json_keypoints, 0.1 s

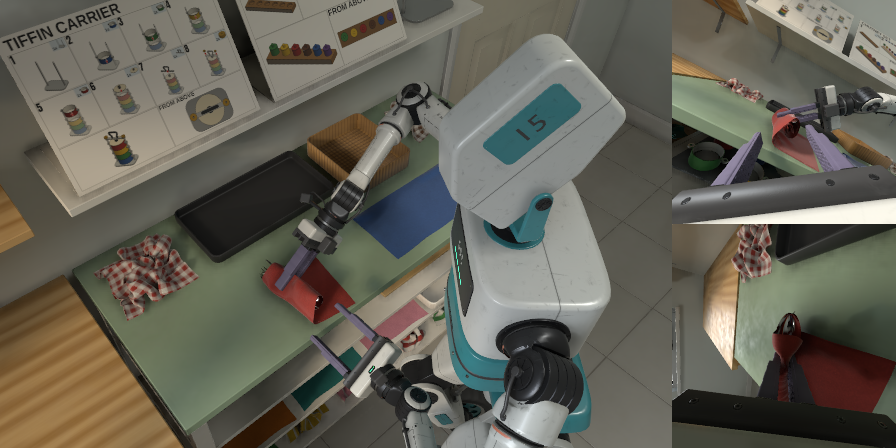R 497 -154 816, 56 51 -65, -48 -43 -76, 13. L 387 -40 825, 68 -74 -1, -59 -55 59, 80. Base. Camera 360 675 1942, 1 -67 -74, -100 -2 0
{"right": {"points": [429.5, -215.1, 893.6, 505.1, -146.6, 828.3, 489.3, -160.9, 803.2]}, "left": {"points": [306.2, 48.1, 826.2, 357.9, -67.9, 853.8, 417.0, -12.5, 795.3]}, "base": [0.0, 0.0, 0.000]}

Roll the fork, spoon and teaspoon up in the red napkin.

{"right": {"points": [429.3, -215.2, 893.8, 504.6, -147.0, 827.9, 489.6, -160.5, 804.2]}, "left": {"points": [305.3, 40.1, 841.1, 363.0, -74.4, 867.7, 418.2, -13.7, 802.3]}}
